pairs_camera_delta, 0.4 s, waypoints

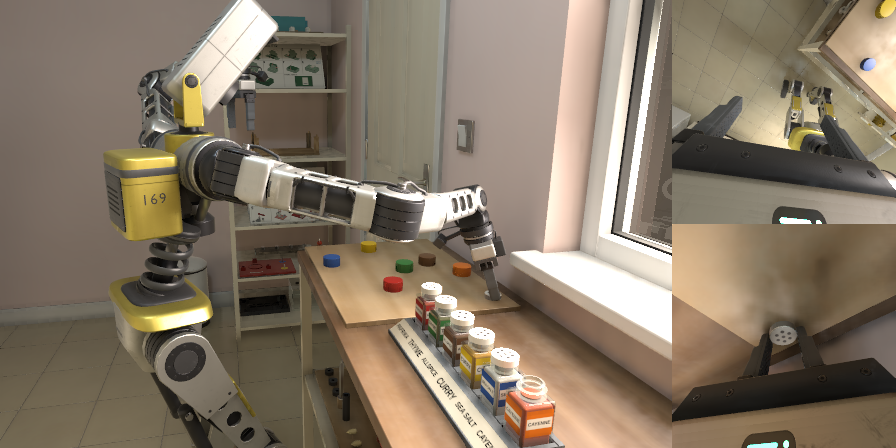R 344 145 1116, 31 93 19, 19 -25 95, 35. L -266 -278 1431, 0 97 25, 58 20 -79, 110. Base. Camera 452, 0 -97 -25

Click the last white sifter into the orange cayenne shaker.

R: position x=-24 y=-31 z=-32 grip=-10 | base forward=+0 left=+0 turn_left=+0.0
